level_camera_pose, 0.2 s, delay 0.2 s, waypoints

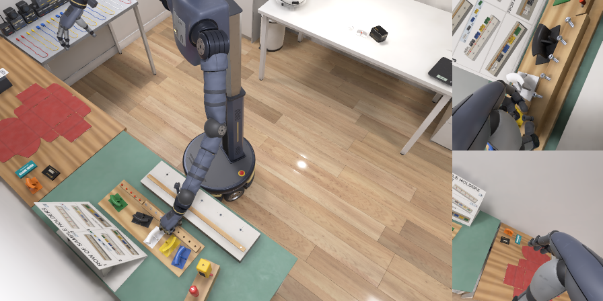R -615 821 1079, 0 100 0, -79 0 -61, 96, tips 15 -12 123, 21 106 124, 4 106 125, -13 107 122, -28 104 102. L -290 1419 505, 10 97 -22, 92 0 39, 8, tips 18 -31 106, 18 -64 108, 7 -44 74, -10 -40 66, -21 -39 60. Base. Camera 1444, -3 84 55, 100 3 0
R346705520500600500421500439096t500500500i500500500m500500500r500500500l500500500 L427855376510597478592500539008t500500500i500500500m500500500r500500500l500500500 B500500500

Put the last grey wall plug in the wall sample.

L427855376509597477592501539000t499495500i501508500m500500499
